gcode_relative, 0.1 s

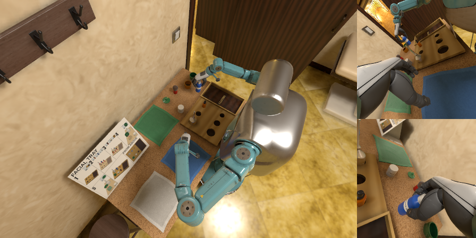R 463 -270 137, 0 0 -100, 87 49 0, 33, tips 15 23 124, 22 71 125, 4 71 125. L 330 200 163, 1 0 -100, -35 94 0, 70, tips 15 -4 125, 21 -89 126, 4 -90 125. Base. Camera 198 559 1223, 21 -41 -89, -88 -48 1

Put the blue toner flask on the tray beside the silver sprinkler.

T1 G91 G1 X-2.1 Y17.0 Z-0.2 A0.3 B0.3 C0.7 S18.6
